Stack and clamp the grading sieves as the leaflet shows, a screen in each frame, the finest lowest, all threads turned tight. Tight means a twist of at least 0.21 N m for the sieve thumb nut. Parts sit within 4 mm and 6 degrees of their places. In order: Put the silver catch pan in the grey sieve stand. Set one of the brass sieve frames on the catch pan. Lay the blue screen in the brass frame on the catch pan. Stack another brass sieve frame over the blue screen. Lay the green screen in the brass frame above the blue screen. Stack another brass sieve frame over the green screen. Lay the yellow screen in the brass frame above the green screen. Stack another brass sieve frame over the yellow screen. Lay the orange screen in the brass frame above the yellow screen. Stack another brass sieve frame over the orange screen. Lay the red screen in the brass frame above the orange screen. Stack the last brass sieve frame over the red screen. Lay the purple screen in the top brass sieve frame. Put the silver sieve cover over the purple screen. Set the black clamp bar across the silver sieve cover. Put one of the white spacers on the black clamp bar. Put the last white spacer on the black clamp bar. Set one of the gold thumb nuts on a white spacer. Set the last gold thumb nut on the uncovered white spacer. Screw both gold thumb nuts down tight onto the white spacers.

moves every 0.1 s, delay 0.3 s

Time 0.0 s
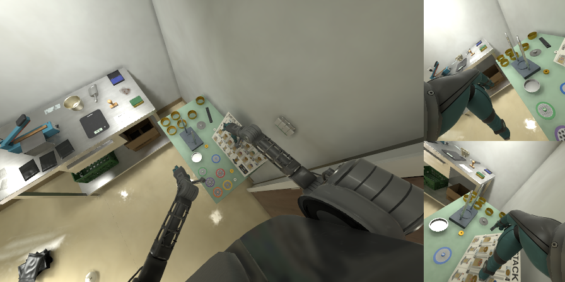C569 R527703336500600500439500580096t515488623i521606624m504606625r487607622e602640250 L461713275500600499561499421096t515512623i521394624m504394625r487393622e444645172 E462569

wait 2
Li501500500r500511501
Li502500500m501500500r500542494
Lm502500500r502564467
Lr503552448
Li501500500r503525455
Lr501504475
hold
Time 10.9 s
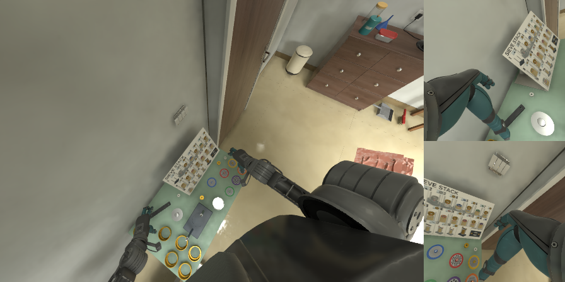C569 R531687293500600500450500587096t515488623i524605624m506606625r490540567e616623218 L422713220500600500536500407096t515512623i524395624m506394625r490460567e412605130 E462569

R500502500 L500502500
R500508500e500508500 L500508500e500508500
R500517500e500517500 L500517500e500517500
R500524500e500523500 L500524500e500524500
R500526500e499523500 L500526500e501525500
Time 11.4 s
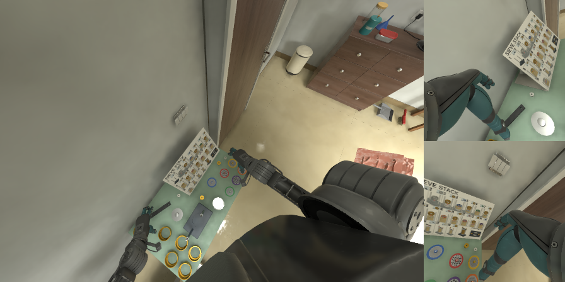C569 R531688293500600500450500587096t515488623i524605624m506606625r490540567e616624218 L422714220500600500536500407096t515512623i524395624m506394625r490460567e413607130 E462569

R500526500e499523500 L500526500e502525501
R500521500e500522500 L500521500e500521500
R500513500e502518500 L500513500e497514499
Le497506499
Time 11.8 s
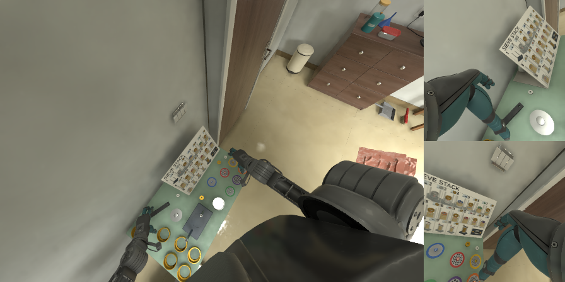C568 R533690293500600500449500586096t515488623i524605624m506606625r490540567e619626219 L426716219500600500537500407096t515512623i524395624m506394625r490460567e418610129 E462569

hold
hold
hold
hold
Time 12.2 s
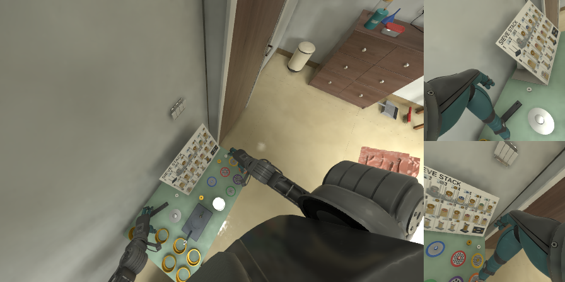C569 R530687292500600500451500587096t515488623i524605624m506606625r490540567e615624216 L421713220500600500535500406096t515512623i524395624m506394625r490460567e410606131 E462569

L500500500 E508500
E530500
E564500
E599500
E626500
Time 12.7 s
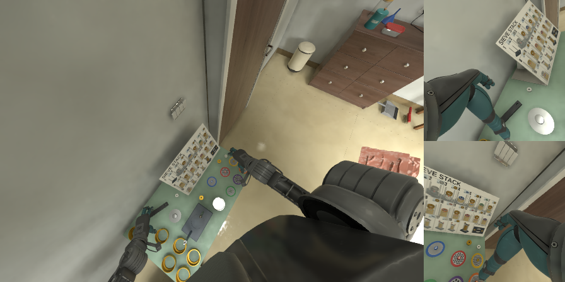C569 R530687292500600500451500587096t515488623i524605624m506606625r490540567e615623216 L421713220500600500535500406096t515512623i524395624m506394625r490460567e410606131 E463569

E639500
E635500
E615500
E581500
